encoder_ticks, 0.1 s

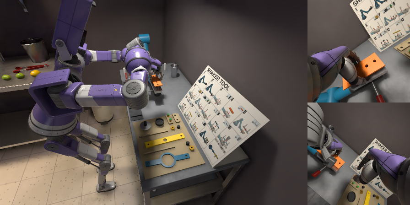R joints 119 27 -74 110 64 -94 69, 505 -4 307, 0 0 -100, 98 17 0, 11, tips 15 29 124, 15 65 125, 6 43 74, -10 40 66. L joints 87 40 -57 110 42 -89 55, 558 136 181, 0 0 -100, -100 0 0, 50, tips 15 -12 124, 24 -77 125, 6 -77 125, -10 -42 56. Torso joints 433. Base. Camera 303 -792 796, 19 73 -65, 97 -25 -1
3401,2354,1210,3305,2771,978,2832,11,15,29,124,15,65,125,6,43,74,-10,40,66,3037,2508,1404,3299,2528,1035,2673,50,15,-12,124,24,-77,125,6,-77,125,-10,-42,56,433,0,0,2048

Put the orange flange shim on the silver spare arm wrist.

3401,2354,1210,3305,2771,979,2832,11,15,28,124,15,65,125,6,43,74,-10,40,66,3033,2507,1402,3296,2523,1041,2673,36,16,-36,121,22,-65,124,6,-65,123,-10,-42,56,433,0,0,2048
